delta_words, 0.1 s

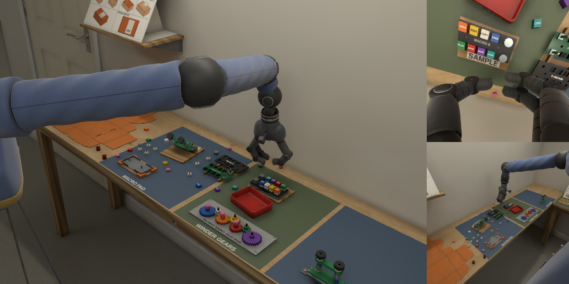R 208 825 1339, 8 99 8, -86 3 51, 18, tips 0 -21 158, 15 20 160, -15 19 160. Base. Camera 1699, 1 49 87, 100 -1 0

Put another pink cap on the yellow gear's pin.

R right 30 down 17 away 50 tipaway 1 cw 11t500500500i500500499m500500500
